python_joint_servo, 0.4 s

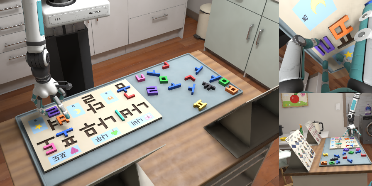R joints 26 45 115 0 20 57, 464 -201 858, 0 0 -100, 12 -99 0, 61, tips 0 -39 146, 110 -36 132, 23 31 146, -23 31 146, -109 -35 133. Torso joints 785. Base. Camera 1432 -268 1698, -68 35 -65, 45 89 1
arm.servo_j([0.461, 0.777, 2.014, -0.002, 0.351, 0.992])
arm.gripper.move(0.061)
arm.move_thumb(0.000, -0.039, 0.146)
arm.move_index(0.110, -0.036, 0.132)
arm.move_middle(0.023, 0.031, 0.146)
arm.move_ring(-0.023, 0.031, 0.146)
arm.move_little(-0.109, -0.035, 0.133)
torso.move(0.785)
base.move(0.000, 0.000, 0.000)

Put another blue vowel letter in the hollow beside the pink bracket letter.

arm.servo_j([0.457, 0.771, 2.020, -0.002, 0.352, 0.997])
arm.gripper.move(0.058)
arm.move_thumb(0.000, -0.036, 0.146)
arm.move_index(0.113, -0.037, 0.129)
arm.move_middle(0.022, 0.030, 0.146)
arm.move_ring(-0.021, 0.029, 0.146)
arm.move_little(-0.113, -0.037, 0.129)
